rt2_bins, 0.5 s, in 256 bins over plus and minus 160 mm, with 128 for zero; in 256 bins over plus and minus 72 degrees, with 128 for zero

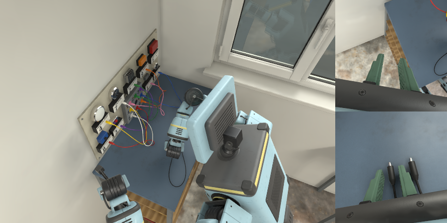R 446 -142 16, 24 -68 -70, -94 -33 0, 28. L 527 338 311, 35 -23 -91, -56 -83 0, 28. Base. Camera 177 586 1279, 25 -57 -78, -91 -42 1

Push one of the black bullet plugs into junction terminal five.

0 128 128 128 128 128 128 255 128 128 128 128 128 128 190 128 128 128
